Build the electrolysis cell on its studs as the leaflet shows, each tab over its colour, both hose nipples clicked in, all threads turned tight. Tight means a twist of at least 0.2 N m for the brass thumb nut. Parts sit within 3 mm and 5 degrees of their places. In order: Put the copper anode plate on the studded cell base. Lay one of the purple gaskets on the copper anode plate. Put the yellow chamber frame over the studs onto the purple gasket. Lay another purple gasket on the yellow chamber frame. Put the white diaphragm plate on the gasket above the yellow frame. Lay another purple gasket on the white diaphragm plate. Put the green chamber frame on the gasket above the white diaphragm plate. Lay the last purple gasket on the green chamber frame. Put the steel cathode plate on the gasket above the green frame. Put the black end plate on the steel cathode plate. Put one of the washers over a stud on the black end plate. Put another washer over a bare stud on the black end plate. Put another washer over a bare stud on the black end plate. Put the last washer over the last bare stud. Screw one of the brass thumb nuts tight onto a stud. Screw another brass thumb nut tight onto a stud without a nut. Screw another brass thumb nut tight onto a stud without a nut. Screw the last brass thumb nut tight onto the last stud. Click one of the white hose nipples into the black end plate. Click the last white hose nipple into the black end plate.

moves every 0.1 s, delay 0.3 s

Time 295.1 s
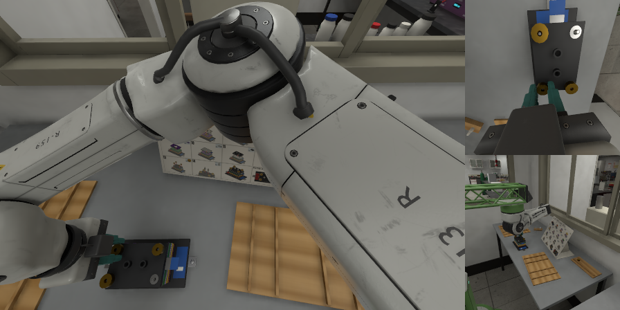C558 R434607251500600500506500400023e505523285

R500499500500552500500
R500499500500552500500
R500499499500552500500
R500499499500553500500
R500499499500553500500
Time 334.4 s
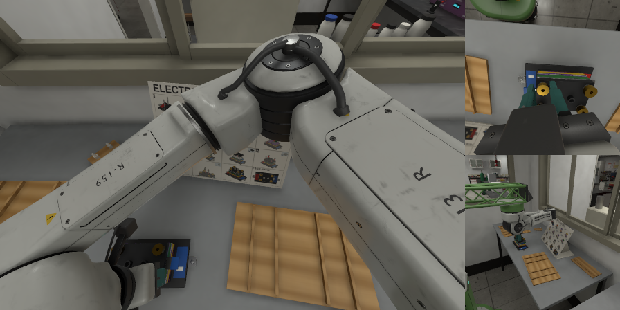C558 R458608237500600500407500464031e518530291

R500500500500442500500
R500499500500442500500
R500499500499442500500
R500500500499442500500
R500500500500442500500
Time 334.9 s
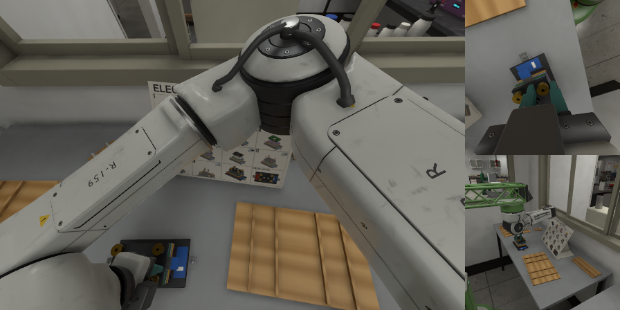C558 R458608237500600500489500401031e517526290

R500500500500441500500
R500500500500441500500
R500500500500442500500
R500499499500442500500
R501499499500442500500
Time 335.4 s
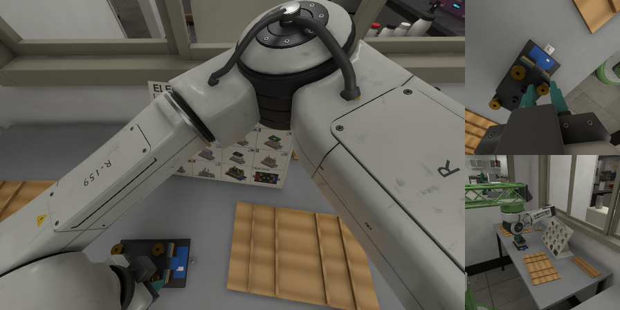C558 R458608237500600500583500444031e516524290

R501500500500442500500
R500500500500442500500
R499500500500441500500
R500499500500441500500
R500499500500442500500
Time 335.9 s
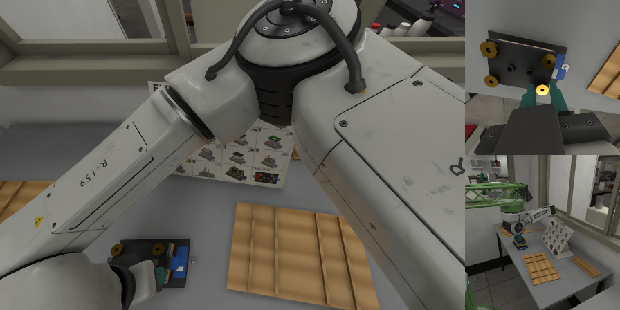C558 R458608237500600500588500548031e516522290

R500500500500446500500
R500500500500466500500
R500500500500488500500
R500499500500498500500
hold
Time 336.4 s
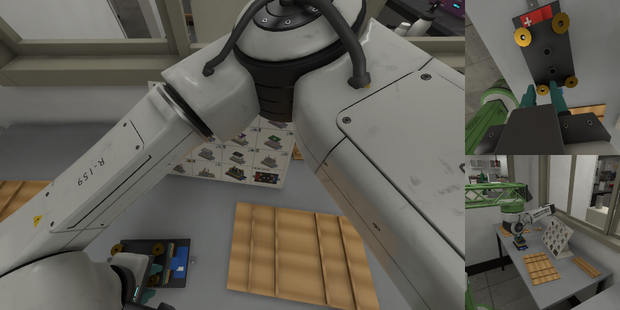C558 R458608237500600500505500600031e515520290

hold
R500500499500500500469
hold
hold
hold
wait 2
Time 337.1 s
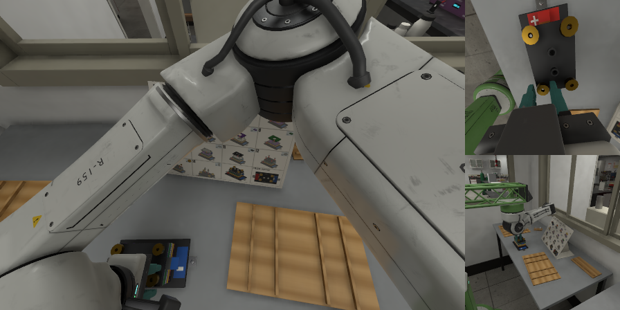C558 R458608237500600500500500600030e515520290

R501500500500504500500
R501500500500523500500
R500500500500544500500
R500500500500554500500
R500500500500555500500
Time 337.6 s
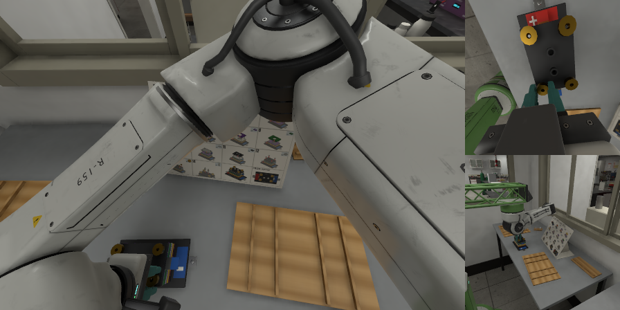C558 R458608237500600500507500600023e515520290

R500500500500555500500
R500500500500555500500
R500500500500555500500
R500500500500555500500
R500500500500556500500
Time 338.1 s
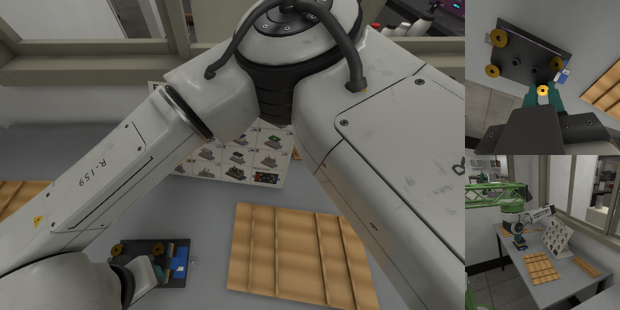C558 R458608237500600500587500549023e515521290

R500500500500556500500
R500500500500556500500
R500500500500556500500
R500500500500556500500
R500500500500556500500
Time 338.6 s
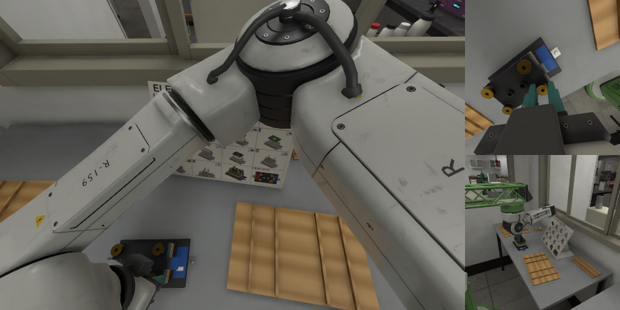C558 R458608237500600500587500451023e516523290

R500500500500556500500
R500500500500556501500
R500500500500556501500
R500500500500556500500
R500500500500556499500
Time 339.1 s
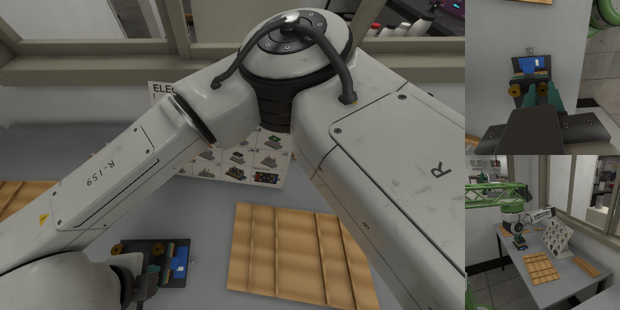C558 R458608237500600500502500400023e517525290

R500500500500556500500
R500500500500557500500
R500500500500557500500
R500500500500556500500
R500500500500556500500
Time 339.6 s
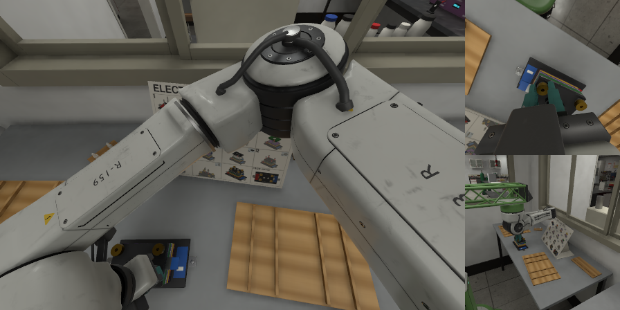C558 R458608237500600500416500446023e518528291

R500500500500557500500
R500500500500553500500
R500500500500533500500
R500500500500513500500
hold
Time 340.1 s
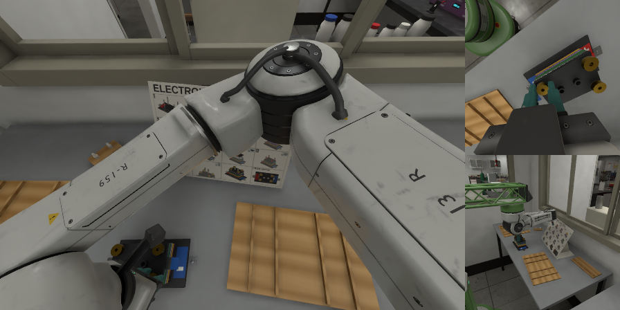C558 R458608237500600500411500545024e518532291

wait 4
R499500499
hold
hold
R500500500500500500500
hold
hold
hold
R500500500500500500510
R500500500500500500507
hold
hold
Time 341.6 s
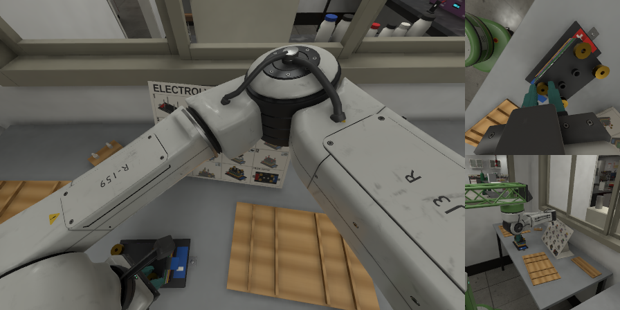C558 R458608237500600500421500562024e519533291

R500500499500493500500
R500500499500474500500
R499500499500457500500
R499499500500451500500
R500499500500450500500
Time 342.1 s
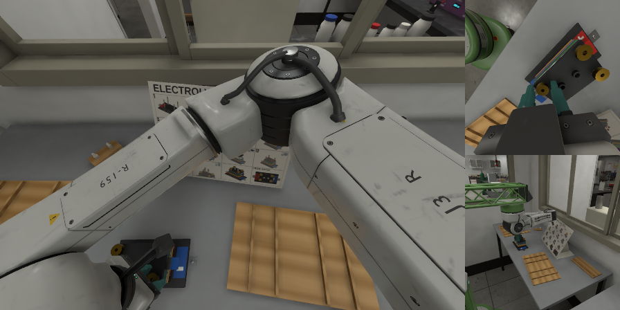C558 R458608237500600500416500554034e519533291

R500500500500450500500
R500500500500450500500
R500500500500450500500
R500499499500450500500
R500499499500450500500
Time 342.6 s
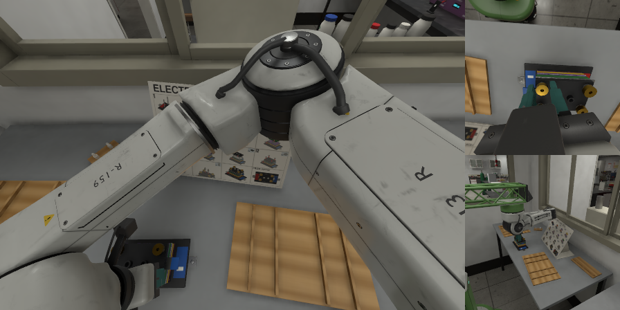C558 R458608237500600500406500466031e517529291

R501499500500458500500
R501500500500477500500
R500500500
hold
hold
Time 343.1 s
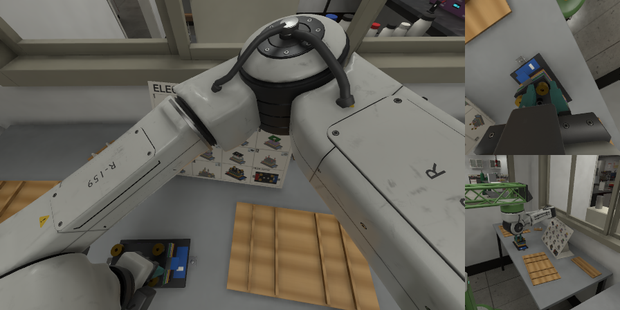C558 R458608237500600500462500407031e517526290

R500500500500500500469
hold
hold
hold
hold
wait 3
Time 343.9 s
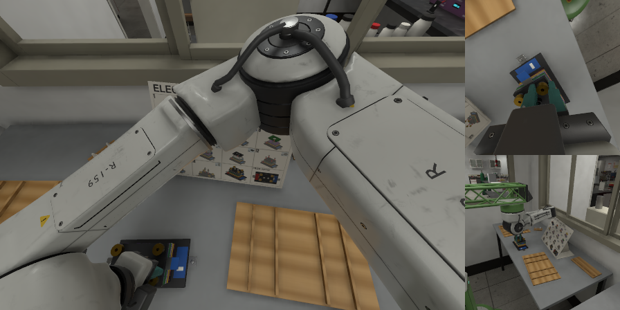C558 R458608237500600500464500407024e517526290

R500499499500510500500
R500499499500532500500
R500500499500551500500
R500500499499559500500
R500500499499560501500
R500499499500560500500
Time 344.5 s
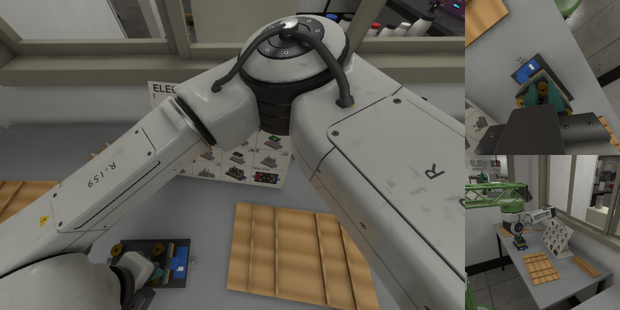C558 R458608237500600501447501415024e517527290

R499499499500559500500
R499500500500560500500
R499500500500551500500
R499500500500528500500
hold
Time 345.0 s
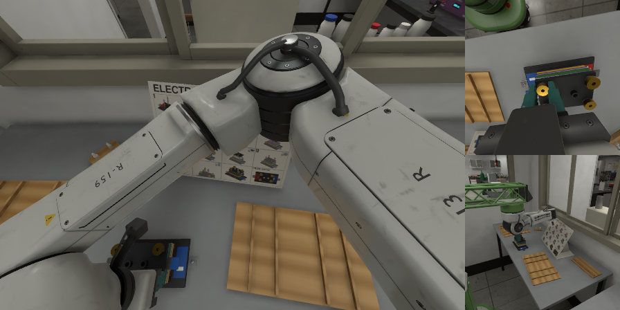C558 R458608237500600500400500507024e518530291

R500500501
hold
R500500501501501500510
R500500501501501500508
hold
hold
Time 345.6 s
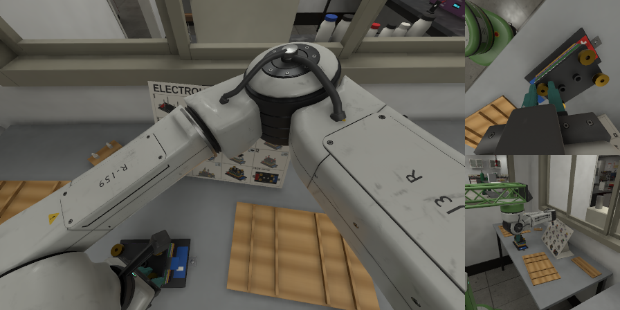C558 R458608237500600499414500551024e518532291

hold
hold
R500497500
R500490499
R500484499
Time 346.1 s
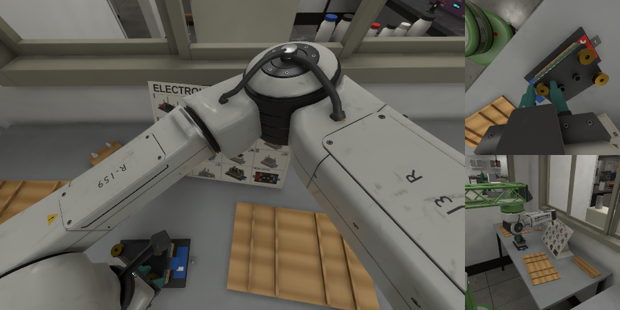C558 R458608237500600500414500551032e518532291

R500482500
R500484500
R500491500
hold
hold
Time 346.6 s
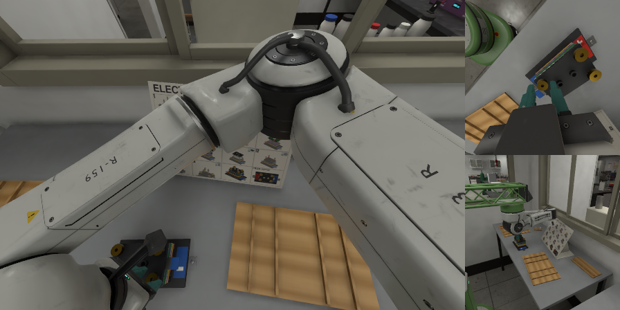C558 R458603237500600500414500552032e518529291

hold
hold
B499503500
B498508500
B498512500
B497516500
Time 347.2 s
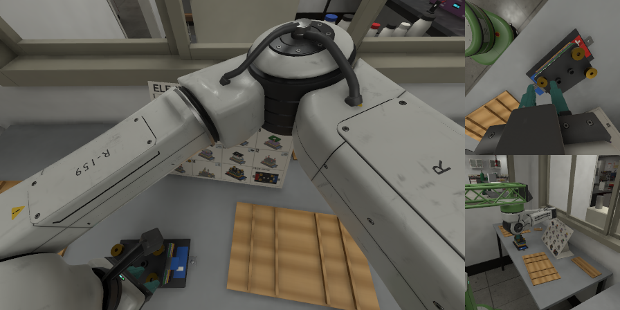C558 R458600237500600500414500552032e518527291

B496520500
B495525500
B495529500
B494532499
B493535499
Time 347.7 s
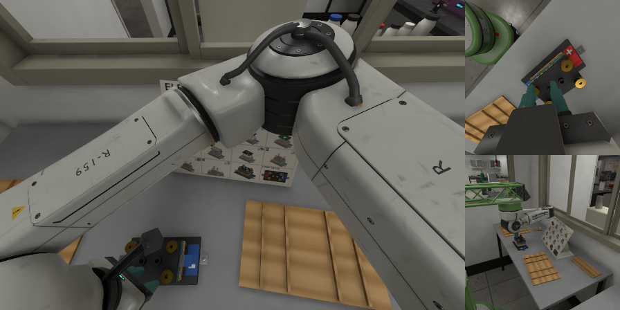C559 R459600237500600500414500551032e521527292

B492538500
B492542500
B492544500
B491546500
B490548500
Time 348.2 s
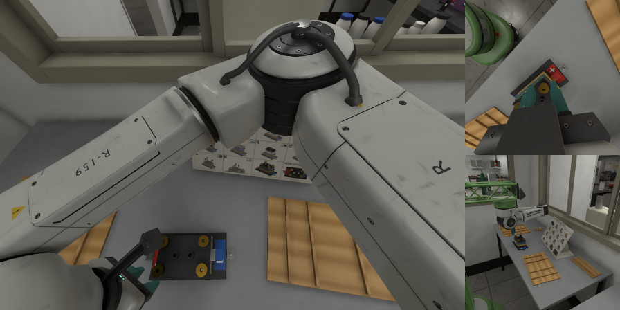C559 R453600236500600500414500551032e516527291

B490550500
B491551499
B490552499
B489552500
B490552500
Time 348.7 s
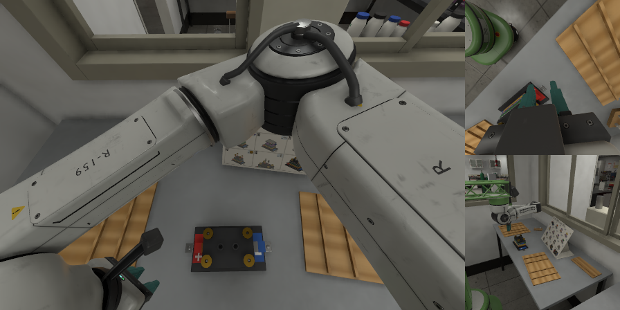C558 R452602237500600500414500552032e516529291

B490551500
B490550500
R501499499 B490550500
B491548499
B492546499
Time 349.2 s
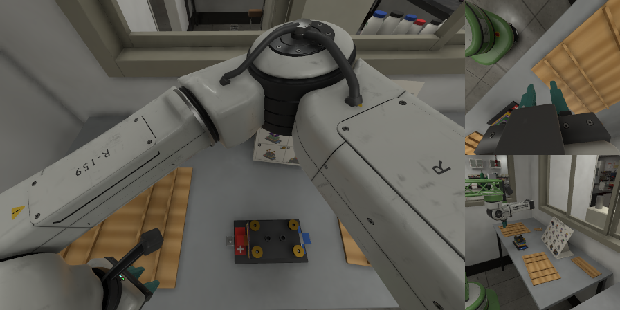C559 R455601235500600500414500551032e518528289

B491544500
B491541500
B493538500
B494535500
B494532500
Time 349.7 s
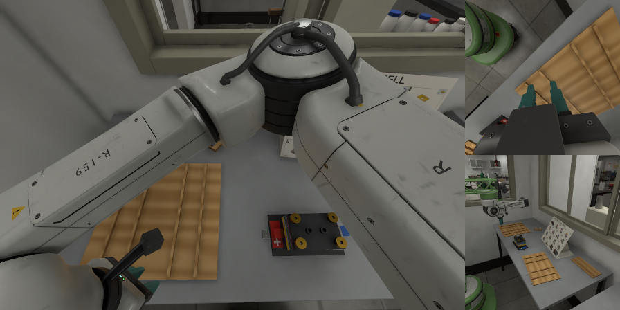C559 R453600234500600500414500551032e516527288

B494529500
B495524500
B496520500
B497516500
B498512500
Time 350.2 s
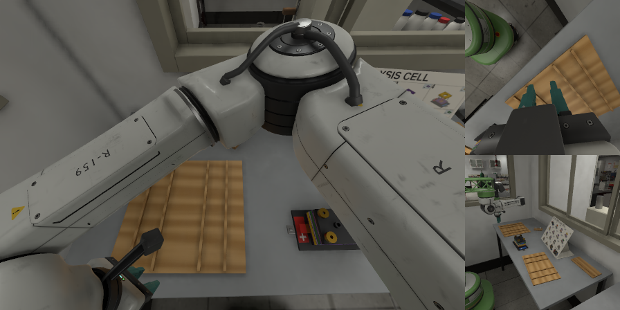C558 R454606236500600500414500552032e516533290

B499507500
hold
hold
hold
hold
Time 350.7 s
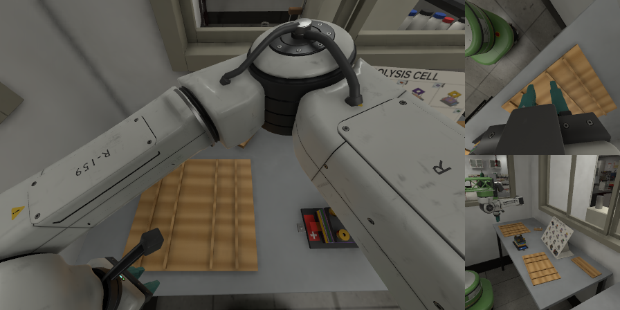C559 R458603235500600500414500551032e519529289

R506501512500502500492
R512503525500503500500
R518505538500505500500
R521506545500506500500
R523506549500507500500
R523506550500507500500
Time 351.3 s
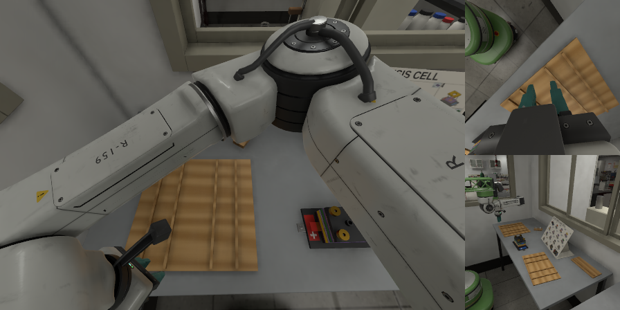C559 R461603240500600500415500553032e524530291

R523506550500506500500
R524506550500506500500
R524506550500507500500
R523506550501507500500
R523506550501507500500
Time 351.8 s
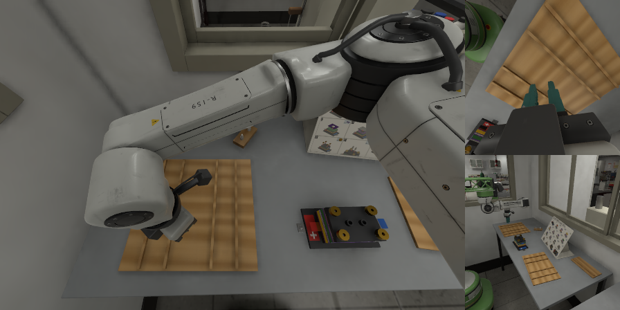C559 R472607266500600500422500563024e548530294

R523506550500506500500
R523506550500506500500
R523506550501507500500
R523506549501507500500
R524506549500507500500
